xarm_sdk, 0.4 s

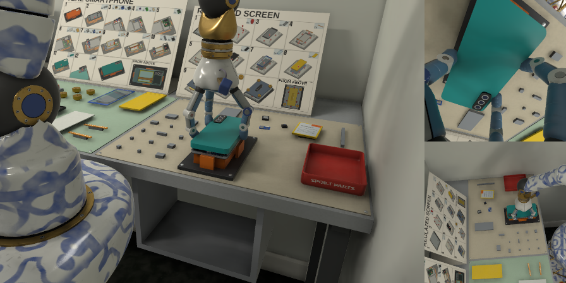R 401 -94 55, 0 0 -100, -20 98 0, 84, tips 0 -63 146, 36 25 146, -37 24 146. Base. Camera -152 -419 324, 78 46 -42, 52 -85 3
arm.set_servo_cartesian([400.8, -93.9, 54.5, 179.7, -0.1, -168.7])
arm.set_gripper_position(505)
arm.move_thumb(0.0, -63.2, 145.9)
arm.move_index(35.6, 24.5, 146.1)
arm.move_middle(-37.0, 24.3, 146.2)
base.move(0.0, 0.0, 0.0)

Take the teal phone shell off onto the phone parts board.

arm.set_servo_cartesian([400.9, -93.9, 60.1, 179.7, -0.1, -168.7])
arm.set_gripper_position(413)
arm.move_thumb(0.0, -32.4, 144.0)
arm.move_index(21.6, 0.5, 139.1)
arm.move_middle(-25.0, 3.3, 141.2)
base.move(0.1, 0.0, 0.0)
